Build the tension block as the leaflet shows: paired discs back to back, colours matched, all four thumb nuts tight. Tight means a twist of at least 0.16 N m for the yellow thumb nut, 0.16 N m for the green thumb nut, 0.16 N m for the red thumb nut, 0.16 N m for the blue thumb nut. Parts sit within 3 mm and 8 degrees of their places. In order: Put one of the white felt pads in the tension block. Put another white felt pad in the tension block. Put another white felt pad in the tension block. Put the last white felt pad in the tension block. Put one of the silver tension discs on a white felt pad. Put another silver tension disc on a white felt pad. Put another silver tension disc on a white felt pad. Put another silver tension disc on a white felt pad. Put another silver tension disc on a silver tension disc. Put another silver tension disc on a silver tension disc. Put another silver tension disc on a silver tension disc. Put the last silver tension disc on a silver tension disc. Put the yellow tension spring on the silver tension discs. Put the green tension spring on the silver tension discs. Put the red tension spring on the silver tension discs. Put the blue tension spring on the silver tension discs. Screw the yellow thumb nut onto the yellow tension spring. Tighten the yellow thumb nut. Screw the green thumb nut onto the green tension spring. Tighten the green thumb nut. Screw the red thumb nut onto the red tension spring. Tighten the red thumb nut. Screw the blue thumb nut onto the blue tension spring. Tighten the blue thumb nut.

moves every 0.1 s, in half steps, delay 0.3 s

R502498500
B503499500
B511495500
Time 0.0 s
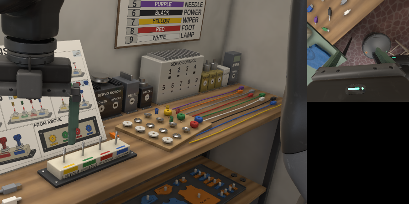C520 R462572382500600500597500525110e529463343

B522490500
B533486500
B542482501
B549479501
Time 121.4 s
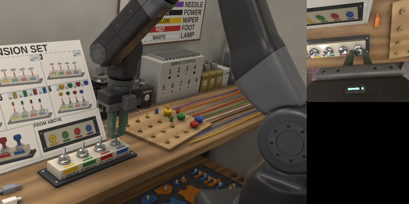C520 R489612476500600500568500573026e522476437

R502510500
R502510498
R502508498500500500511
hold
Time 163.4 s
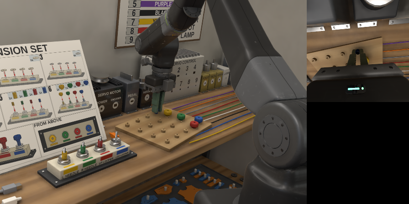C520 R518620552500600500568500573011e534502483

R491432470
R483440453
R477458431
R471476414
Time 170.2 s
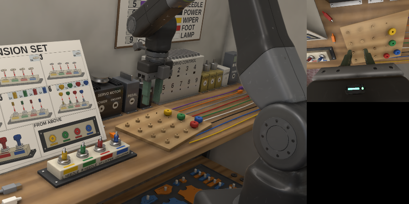C520 R514601526500600500568500573037e537480461

R541524575
R533538560
R520548540
R511552520
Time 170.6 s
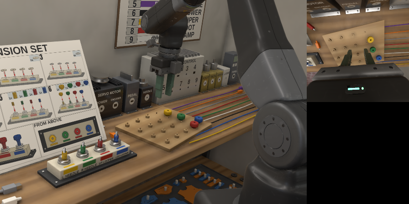C520 R523603543500600500568500573037e541488473

R505542507
R502528502
R500514498
hold
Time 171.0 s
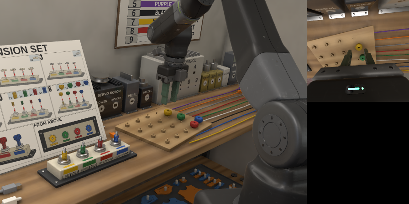C520 R527614550500600500568500573037e540496480

hold
hold
hold
hold
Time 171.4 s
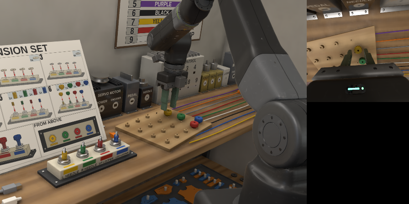C520 R527616550500600500568500573037e540497481

hold
R502500500
R502504500
R502508500
R500510500
R500510498
R500510498
R502510498
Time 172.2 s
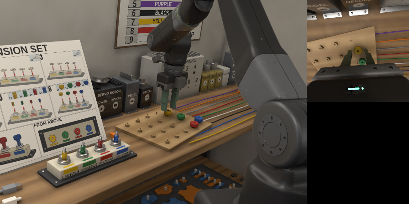C520 R527618551500600500568500573037e540498482

R502510498
R500506498
hold
hold
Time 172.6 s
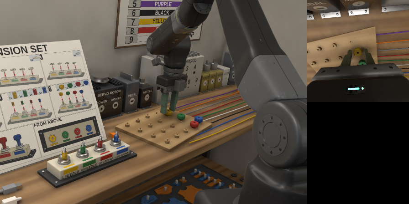C520 R527620551500600500568500573037e539500483

R502498498500500500476
hold
hold
hold
hold
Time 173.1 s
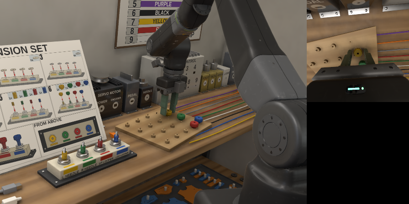C520 R527621551500600500568500573037e539500483

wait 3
R500484498
R500468498
R497446493
R492430485
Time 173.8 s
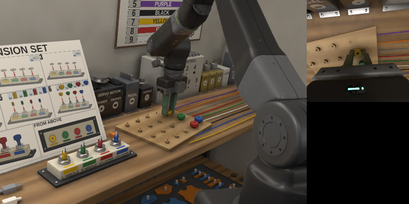C520 R527621551500600500568500573027e539499483

R481430467
R470442449
R457464428
R449482415
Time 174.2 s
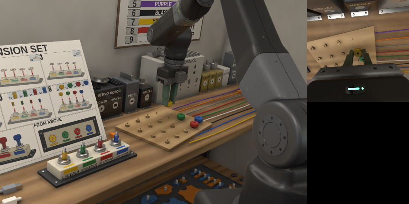C520 R526608549500600500568500573027e540491475

R445494410
R447498411
R447498411
R446498408
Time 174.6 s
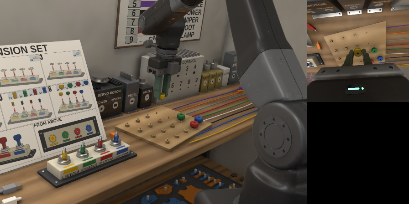C520 R515602532500600501568499573027e537483463

R446498408
R448500409
R447498411
R445498410
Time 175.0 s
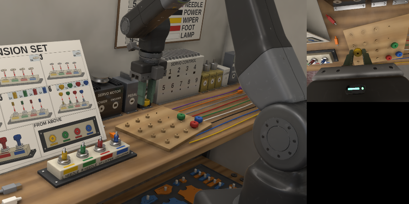C520 R502602510500600501568499573027e532478451

R445498410
R448500409
R448498409
R447498411
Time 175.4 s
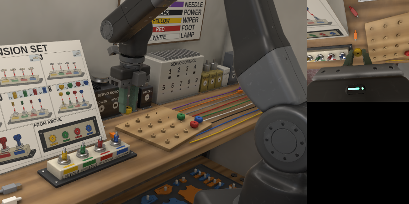C520 R489602491500600500568499573027e527475440

R447498411
R447498411
R447500411
R449502413
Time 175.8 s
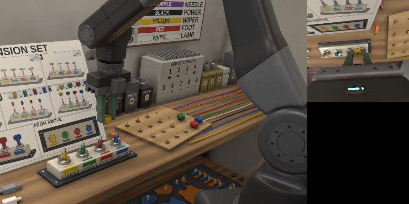C520 R478602473500600501568499573027e522474430

R455506424
R465508440
R478514462
R489516480
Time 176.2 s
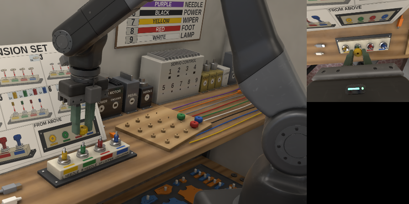C520 R466602454500600501568499573027e518474420

R497510493
hold
hold
hold
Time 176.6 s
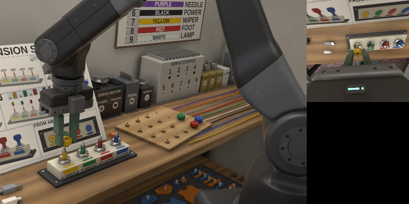C520 R462606447500600500568500573027e514476418

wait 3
R500502500
R500506500
R502510500
R502510500
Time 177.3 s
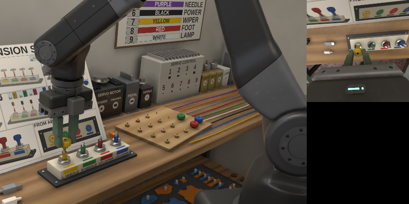C520 R462606447500600500568500573027e514476418

R502506500
hold
hold
R502502498500546500500
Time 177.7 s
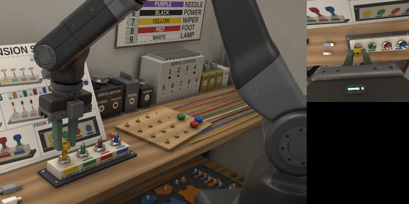C520 R461608447500600500568500573027e513477418

R502502498500590500500
R502502498500604500500
R502502500500606500500
R504502501500606500500
R504502501502606500500
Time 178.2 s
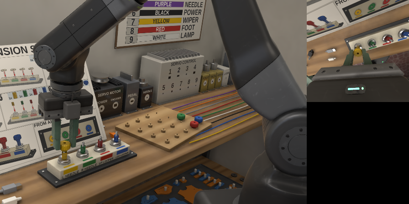C520 R461608447500600500592500538027e513477418

R504502499500608500500
R504502499500608500500
R504502499500606500500
R504502499500606500500
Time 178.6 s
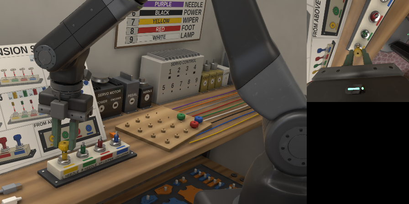C520 R461608447500600500592500460027e513477418

R504502499500606500500
R504502499500600500500
R504502499500562500500
R504502499500522500510
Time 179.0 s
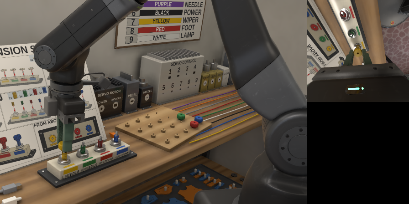C520 R461608447500600500535500406027e513477418

hold
hold
hold
hold
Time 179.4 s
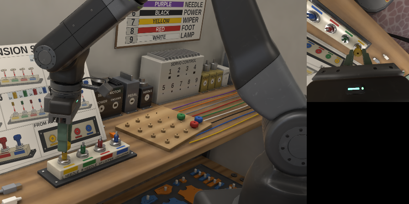C520 R461608447500600500498500400027e513477418

hold
R500498500500492500500
R502498500500454500500
R502498500500412500500
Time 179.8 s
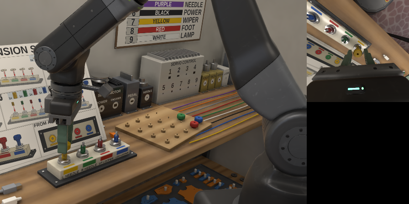C520 R462608447500600500498500400037e513477418

R502498500500394500500
R502498500500392500500
R502500500500390500500
R502500500500390500500
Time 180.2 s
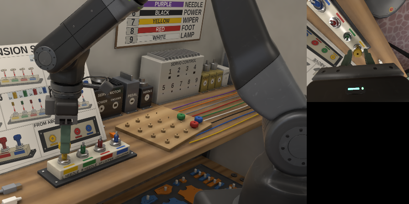C520 R462608447500600500542500409037e513477418

R502498498500390500500
R502498498500390500500
R502498500500390500500
R500500500500392500500
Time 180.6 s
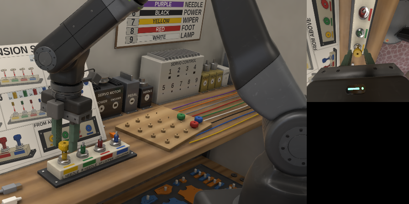C520 R462608447500600501595500470037e513477418

R500500500500392500500
R502498500500390500500
R502498500500390500500
R502498500500390500500
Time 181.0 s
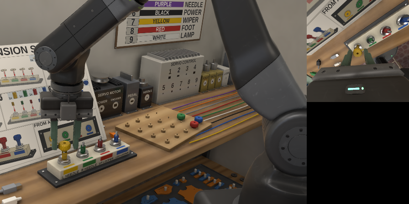C520 R461608447500600501580500559037e513477418

R502500500500390498500
R502500498500392500500
R502500498500392500500
R502498500500390500500
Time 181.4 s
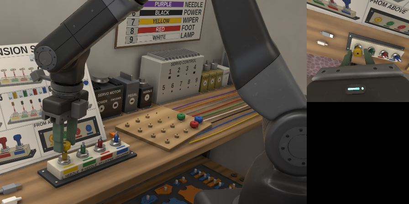C520 R461608447500600500509500600037e513477418

R502498500500390500500
R502498500500390500500
R502498500500390500500
R502500500500392500500
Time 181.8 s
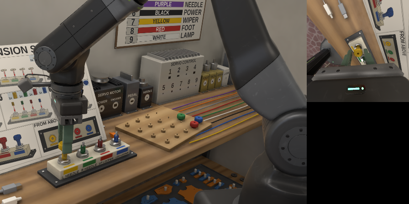C520 R461608447500600500440500580037e513477418

R502500500500392500500
R502498498500390500500
R502498498500390500500
R502498500500390502500
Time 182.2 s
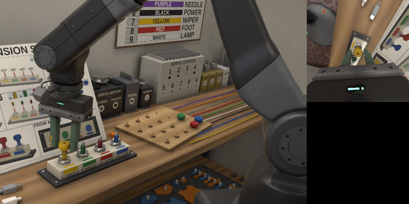C520 R461608447500600500400500499037e512477418

R502500500500390502500
R502500500500398500500
R502498500500438500500
R502498500500480500500
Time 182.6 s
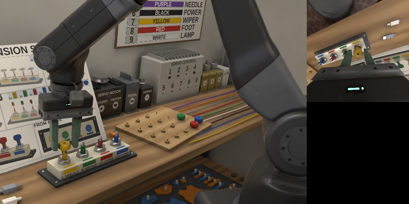C520 R461608447500600500427500432037e513477418

hold
R502500498500500500477
hold
R502498500
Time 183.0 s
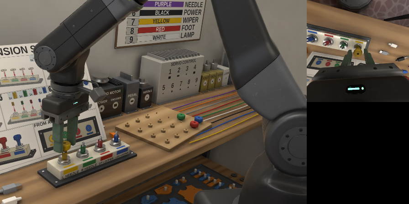C520 R462608447500600500457500410037e513477418

hold
hold
hold
R500498500500546500500
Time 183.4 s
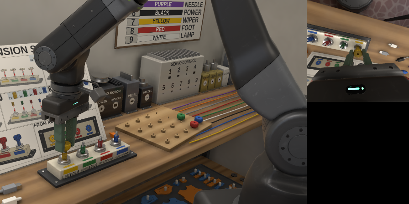C520 R462608447500600500457500410027e513477418

R500498500500594500500
R502498500500608500500
R502498500500608500500
R502498500502610500500
R502498500502610500500
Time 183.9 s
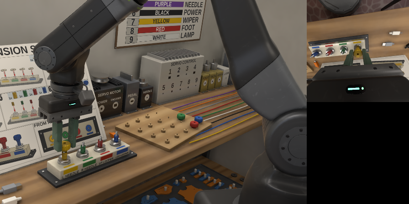C520 R462608447500600500416500446027e512477418

R502498500500610500500
R504498501500610500500
R504498501500610500500
R504498501500610500500
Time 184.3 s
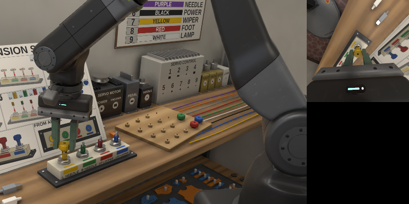C520 R461608446500600500403500526027e512477418

R504498501500608500500
R506498501500608500500
R506498501500610500500
R506498499500610500500
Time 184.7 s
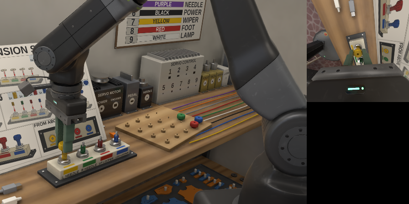C520 R461608447500600500454500589027e512477418

R506498499500610500500
R506498499500610500500
R506498499500610500500
R507498497500610500500
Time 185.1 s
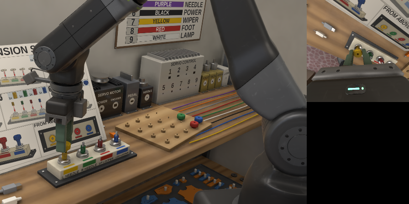C520 R461608447499600500536500593027e512477418

R505498497500608500500
R505498497500608500500
R505498497500610500500
R505498497500610500500
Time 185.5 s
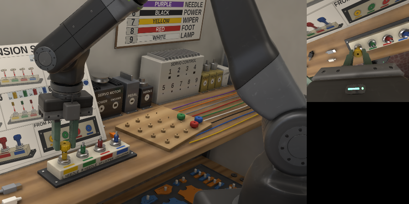C520 R461608447499600501593500536027e512477418

R503498496500610500500
R503498496500610500500
R503498496500608500500
R503498496500608500500
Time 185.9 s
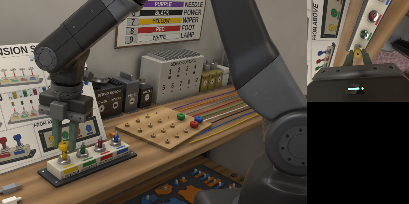C520 R462608447500600501589500455027e512477418

R502498498500610502500
R500498498500602502500
R500498498500562500500
R500498498500522500510
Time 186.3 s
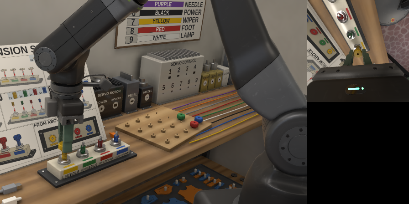C520 R462608447500600500517500401027e512477418

hold
hold
hold
hold
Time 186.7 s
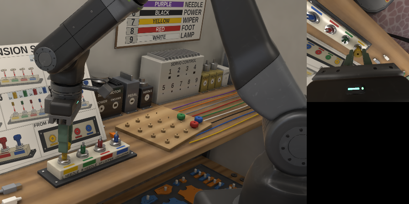C520 R462608447500600500498500400027e512477418

hold
hold
hold
R502500500500492500500
R502500500500454500500
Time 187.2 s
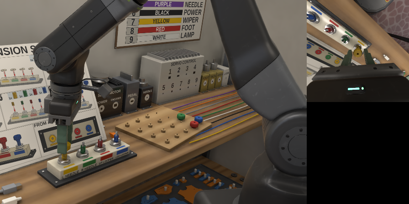C520 R461608447500600500498500400037e512477418

R502498500500412500500
R502498500500394500500
R502500498500390500500
R502500498500390500500
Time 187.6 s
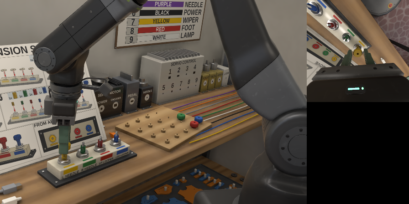C520 R461608447500600501532500405037e512477418

R502498500498390500500
R502498500498390500500
R502498500500390500500
R502498500500390500500
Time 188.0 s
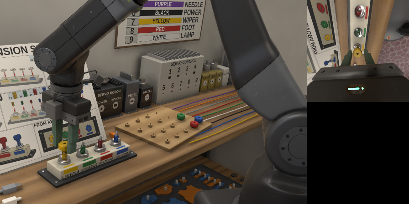C520 R461608447500600500592500461037e512477418

R502498500500392500500
R502500500500392500500
R502500498500390500500
R502500498500390500500
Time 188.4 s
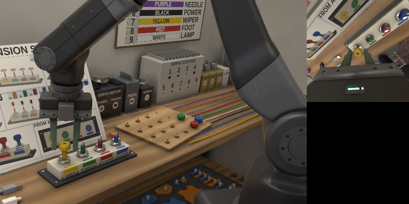C520 R461608447500600500591500542037e512477418

R502498500500390500500
R502498500500390500500
R502498500500392500500
R502498500500392500500
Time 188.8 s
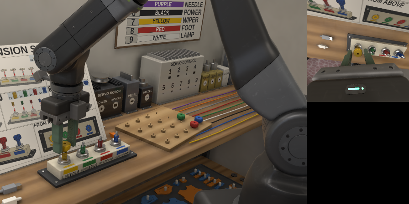C520 R462608447500600500529500596037e512477418

R502498500500390500500
R502500500500390500500
R502500500500390500500
R502498498500390500500
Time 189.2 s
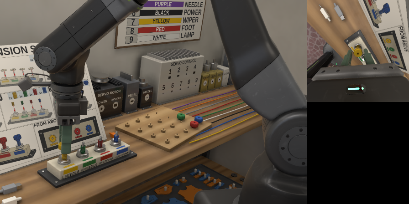C520 R462608447500600500449500586037e512477418

R502498498500392500500
R502498500500392500500
R502500500500390500500
R502500500500390500500
